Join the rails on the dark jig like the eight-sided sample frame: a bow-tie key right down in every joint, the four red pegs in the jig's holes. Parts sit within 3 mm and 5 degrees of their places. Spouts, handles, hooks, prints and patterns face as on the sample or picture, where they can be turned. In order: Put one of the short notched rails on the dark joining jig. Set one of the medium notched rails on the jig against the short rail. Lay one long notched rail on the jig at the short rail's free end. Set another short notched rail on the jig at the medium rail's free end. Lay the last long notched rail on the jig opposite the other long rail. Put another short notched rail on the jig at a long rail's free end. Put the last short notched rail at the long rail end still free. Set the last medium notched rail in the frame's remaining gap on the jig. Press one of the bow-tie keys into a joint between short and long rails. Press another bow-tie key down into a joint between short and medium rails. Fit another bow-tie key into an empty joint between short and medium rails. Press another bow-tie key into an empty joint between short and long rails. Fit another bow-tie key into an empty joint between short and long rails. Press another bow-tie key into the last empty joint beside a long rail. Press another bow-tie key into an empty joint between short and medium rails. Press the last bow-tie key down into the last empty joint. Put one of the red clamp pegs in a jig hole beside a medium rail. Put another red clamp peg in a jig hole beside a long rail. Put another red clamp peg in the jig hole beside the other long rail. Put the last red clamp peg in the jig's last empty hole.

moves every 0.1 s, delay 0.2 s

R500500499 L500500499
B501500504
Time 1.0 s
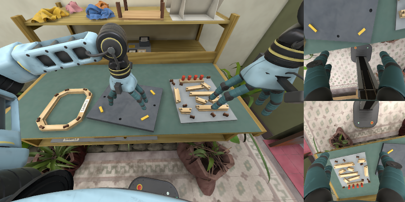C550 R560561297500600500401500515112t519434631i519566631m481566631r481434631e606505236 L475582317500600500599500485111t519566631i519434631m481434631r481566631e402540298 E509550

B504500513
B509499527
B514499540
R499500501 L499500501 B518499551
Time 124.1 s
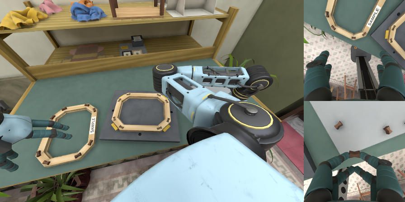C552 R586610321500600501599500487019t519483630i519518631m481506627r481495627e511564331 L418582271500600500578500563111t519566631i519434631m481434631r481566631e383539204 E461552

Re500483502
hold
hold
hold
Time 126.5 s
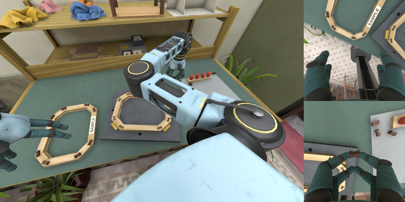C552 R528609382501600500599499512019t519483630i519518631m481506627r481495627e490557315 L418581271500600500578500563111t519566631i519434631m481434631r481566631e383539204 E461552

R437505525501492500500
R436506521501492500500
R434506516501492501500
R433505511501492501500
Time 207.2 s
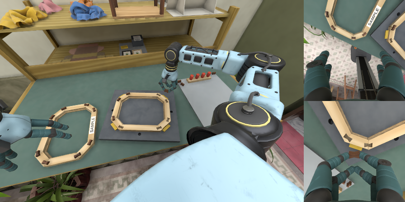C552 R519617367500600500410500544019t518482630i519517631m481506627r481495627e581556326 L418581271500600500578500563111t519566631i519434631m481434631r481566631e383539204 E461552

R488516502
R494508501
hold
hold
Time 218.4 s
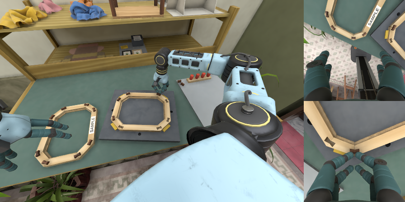C552 R511624369500600500409500541003t519491631i519510631m481509631r481491631e576559329 L418581271500600500578500563111t519566631i519434631m481434631r481566631e383539204 E461552

R499508499
R499510500t500499501
R500511500t500498501
R500512500i500501501
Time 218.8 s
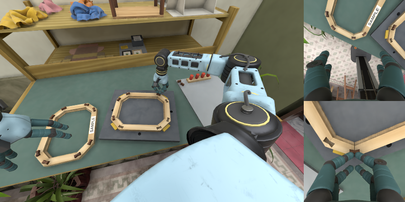C552 R511625370500600500409500541001t519492630i519509630m481509631r481490631e576559330 L418581271500600500578500563111t519566631i519434631m481434631r481566631e383539205 E461552

R501512499
R501514499i500502502
R501515500t500497502
R501516500i500502502
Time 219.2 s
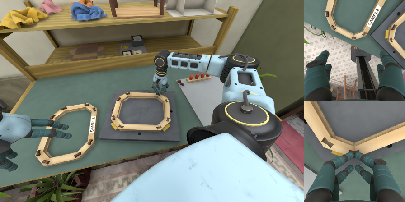C552 R511626370499600500409499541001t518492630i519509630m481509631r481490631e575560331 L418581272500600500578500563111t519566631i519434631m481434631r481566631e383539206 E461552

R501518500
R501519500i500503502
R500502502500500500500t500497503i500503503
R501502501500500499500t500496503
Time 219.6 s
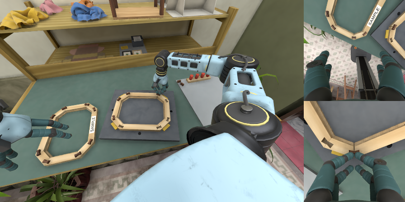C552 R511626371499600500409499541001t518491630i519508630m481509631r481490631e575560332 L418581272500600500578500563111t519566631i519434631m481434631r481566631e383539206 E461552

Ri500504503 L500500503
Rt500496502
hold
hold
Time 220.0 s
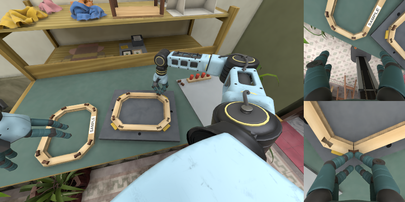C552 R511626370499600499409500541002t519490632i519508631m481509631r481491631e575560330 L418581272500600500578500563111t519566631i519434631m481434631r481566631e383539205 E461552

R502498498501500499500i500505501
R502491498
R501483498t500497501
R500478498t500501499i500499499
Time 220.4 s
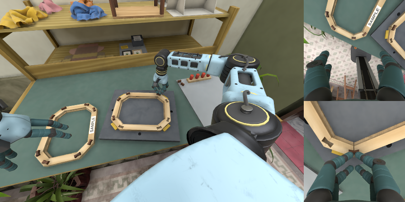C552 R511625370500600499409500541007t519488633i519511632m481509631r481490631e576559330 L418581271500600500578500563111t519566631i519434631m481434631r481566631e383539204 E461552

R500480498t500503498
R500487498i500497499
hold
R500497499
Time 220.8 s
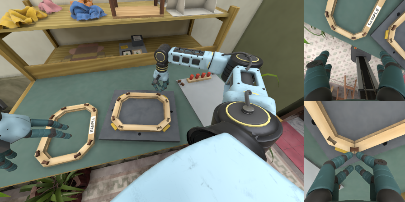C552 R511619369500600500409500541005t519490631i519511632m481509631r481491631e576558330 L418581271500600500578500563111t519566631i519434631m481434631r481566631e383539204 E461552

hold
R500499499
hold
hold
R506499497t500488500i500512500m500512500r500488500
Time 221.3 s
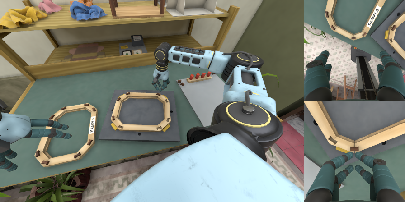C552 R511618369500600500409500541003t519490631i519510631m481509631r481491631e576558329 L418581271500600500578500563111t519566631i519434631m481434631r481566631e383539204 E461552

R514498496500499500500t500487500i500514500m500514500r500486500
R531498492500498500500
R546498489
R560499486500497500500i500502500r500498500
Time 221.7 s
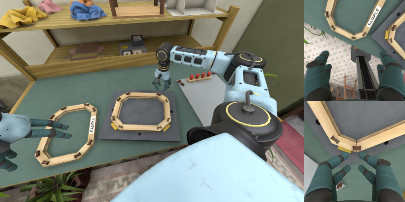C552 R516618368500600500408500540026t519479631i519521631m481521631r481479631e580557327 L418581271500600500578500563111t519566631i519434631m481434631r481566631e383539204 E461552

R566499485500497500500
R569499484500496500500
R569499485
R569499484500497499500e530482454
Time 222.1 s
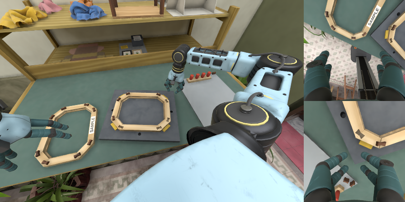C552 R537618364500600501407499537029t519477631i519523631m481523631r481477631e594551314 L418581271500600500578500563111t519566631i519434631m481434631r481566631e383539204 E461552

R569500484500497499500e525483454
R570499484500497499500e520486456
R570499484499497499500e516487458
R569499484499497500500e512489461
